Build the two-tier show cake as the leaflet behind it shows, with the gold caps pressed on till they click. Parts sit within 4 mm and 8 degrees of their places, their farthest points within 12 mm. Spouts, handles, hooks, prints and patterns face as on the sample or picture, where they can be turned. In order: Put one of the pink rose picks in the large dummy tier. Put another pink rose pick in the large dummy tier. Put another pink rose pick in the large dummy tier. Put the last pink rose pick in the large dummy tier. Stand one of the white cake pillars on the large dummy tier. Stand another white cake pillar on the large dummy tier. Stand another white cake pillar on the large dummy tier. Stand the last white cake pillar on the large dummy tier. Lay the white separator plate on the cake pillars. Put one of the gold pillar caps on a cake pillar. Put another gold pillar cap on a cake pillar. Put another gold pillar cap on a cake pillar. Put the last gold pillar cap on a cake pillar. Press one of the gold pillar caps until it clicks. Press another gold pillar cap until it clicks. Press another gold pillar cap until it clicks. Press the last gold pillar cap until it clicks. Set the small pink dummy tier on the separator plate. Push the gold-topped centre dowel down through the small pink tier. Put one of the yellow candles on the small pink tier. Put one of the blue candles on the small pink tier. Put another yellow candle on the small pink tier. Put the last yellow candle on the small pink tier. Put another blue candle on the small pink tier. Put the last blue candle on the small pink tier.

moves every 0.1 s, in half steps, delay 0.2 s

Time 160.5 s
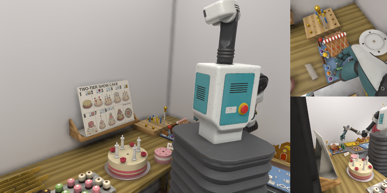C514 R596627609447574459488541590019t515530624i524564625m506564625r490540566l479539560e645605527

R535508511483538506500
R533508512483538506500
R533510512484538505500
R532510511484540505500
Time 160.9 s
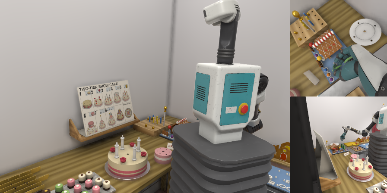C514 R602628612434567465507552585019t515530624i524564625m506564625r490540566l479539560e651603526

R534510510485540507500
R534510510485540507500
R534510510485538507500
R531512509485538507500
